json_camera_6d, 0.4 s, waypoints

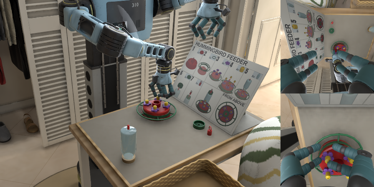R 97 20 1361, -3 89 46, 55 40 -74, 24, tips 19 -21 119, 19 19 118, -19 7 105, -19 -21 117. L 254 -216 1138, -2 89 47, -83 25 -50, 45, tips 19 31 115, 19 -31 115, -19 -31 115, -19 31 115. Base. Camera 711, 1 -89 -46
{"right": {"position": [0.097, 0.020, 1.361], "rotation": [0.838, -0.230, 0.496, 0.545, 0.397, -0.738], "gripper": 0.024, "thumb": [0.019, -0.021, 0.119], "index": [0.019, 0.019, 0.118], "middle": [-0.019, 0.007, 0.105], "ring": [-0.019, -0.021, 0.117]}, "left": {"position": [0.254, -0.216, 1.138], "rotation": [0.554, 0.395, -0.733, -0.832, 0.246, -0.497], "gripper": 0.045, "thumb": [0.019, 0.031, 0.115], "index": [0.019, -0.031, 0.115], "middle": [-0.019, -0.031, 0.115], "ring": [-0.019, 0.031, 0.115]}, "base": [0.000, 0.000, 0.000]}

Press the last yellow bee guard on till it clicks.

{"right": {"position": [0.086, -0.008, 1.307], "rotation": [0.839, -0.241, 0.488, 0.544, 0.395, -0.740], "gripper": 0.065, "thumb": [0.019, -0.041, 0.126], "index": [0.019, 0.041, 0.125], "middle": [-0.019, 0.044, 0.126], "ring": [-0.019, -0.041, 0.125]}, "left": {"position": [0.255, -0.215, 1.137], "rotation": [0.554, 0.394, -0.733, -0.832, 0.247, -0.496], "gripper": 0.046, "thumb": [0.018, 0.031, 0.115], "index": [0.019, -0.031, 0.115], "middle": [-0.019, -0.031, 0.115], "ring": [-0.019, 0.031, 0.115]}, "base": [0.000, 0.000, 0.000]}
